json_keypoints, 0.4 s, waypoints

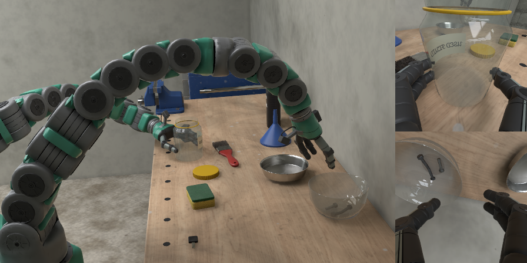R 627 -728 1016, 37 -21 -91, 50 87 0, 71, tips 0 -43 146, 12 44 147, -12 45 147. L 720 -194 924, -13 -97 -22, -99 13 0, 89, tips 0 56 145, 12 -50 146, -12 -50 146. Camera -549 -1213 1570, 75 57 -35, 58 -81 -7
{"right": {"points": [582.7, -703.2, 1124.4, 604.0, -767.6, 1015.6, 649.1, -688.9, 1015.6], "thumb": [0.0, -43.2, 145.7], "index": [11.5, 43.9, 146.6], "middle": [-11.5, 45.3, 146.7]}, "left": {"points": [735.6, -77.9, 950.4, 666.1, -186.8, 924.1, 774.2, -201.1, 923.7], "thumb": [0.0, 56.4, 145.3], "index": [11.5, -50.1, 146.4], "middle": [-11.5, -49.5, 146.4]}}

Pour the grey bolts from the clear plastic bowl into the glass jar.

{"right": {"points": [581.9, -702.7, 1084.2, 609.4, -756.6, 975.5, 642.2, -699.4, 975.4], "thumb": [0.0, -34.2, 145.8], "index": [11.5, 24.9, 146.7], "middle": [-11.5, 26.3, 146.8]}, "left": {"points": [735.6, -78.1, 950.7, 673.3, -187.9, 924.5, 766.8, -200.3, 924.1], "thumb": [0.0, 29.5, 144.4], "index": [11.5, -30.2, 145.7], "middle": [-11.5, -32.3, 145.5]}}
